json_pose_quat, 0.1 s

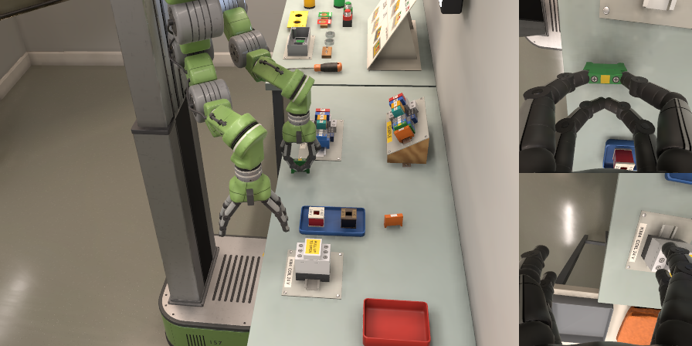R 240 -494 145, 0 0 -100, 98 19 0, 126, tips 18 -74 147, 18 74 147, -18 74 147, -18 -74 147. L 309 -128 48, 0 0 -100, 100 9 0, 31, tips 18 23 146, 18 -24 146, -18 -5 146, -18 4 145. Base. Camera 487 -1551 1142, -16 77 -62, 99 15 -7
{"right": {"position": [0.240, -0.494, 0.145], "rotation": [0.002, -0.637, -0.771, -0.001], "gripper": 0.126, "thumb": [0.018, -0.074, 0.147], "index": [0.018, 0.074, 0.147], "middle": [-0.018, 0.074, 0.147], "ring": [-0.018, -0.074, 0.147]}, "left": {"position": [0.309, -0.128, 0.048], "rotation": [0.001, -0.674, -0.738, 0.001], "gripper": 0.031, "thumb": [0.018, 0.023, 0.146], "index": [0.018, -0.024, 0.146], "middle": [-0.018, -0.005, 0.146], "ring": [-0.018, 0.004, 0.145]}, "base": [0.000, 0.000, 0.000]}

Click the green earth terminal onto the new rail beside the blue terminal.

{"left": {"position": [0.311, -0.124, 0.053], "rotation": [0.001, -0.675, -0.738, 0.001], "gripper": 0.016, "thumb": [0.018, -0.007, 0.132], "index": [0.018, 0.018, 0.123], "middle": [-0.018, 0.035, 0.115], "ring": [-0.018, -0.035, 0.115]}}
